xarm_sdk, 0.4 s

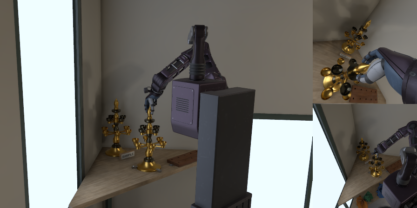R 457 -122 314, -1 -1 -100, 95 -31 -1, 37, tips 13 14 104, 20 64 105, 5 64 106, -8 33 52, -18 33 47. Base. Camera -804 1033 704, 71 -68 -20, -69 -73 2
arm.set_servo_cartesian([457.1, -121.5, 313.8, -179.6, 0.5, 71.9])
arm.set_gripper_position(395)
arm.move_thumb(12.9, 14.4, 104.3)
arm.move_index(20.0, 64.4, 105.1)
arm.move_middle(5.4, 64.5, 105.6)
arm.move_ring(-8.5, 33.1, 52.4)
arm.move_little(-18.3, 33.3, 46.7)
base.move(0.0, 0.0, 0.0)

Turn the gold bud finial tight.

arm.set_servo_cartesian([457.7, -122.9, 313.9, -179.8, 0.4, 121.5])
arm.set_gripper_position(403)
arm.move_thumb(12.9, 14.2, 104.3)
arm.move_index(20.1, 64.5, 104.7)
arm.move_middle(5.5, 64.4, 105.6)
arm.move_ring(-8.5, 33.5, 54.3)
arm.move_little(-17.9, 33.2, 48.0)
base.move(0.1, 0.2, 0.0)
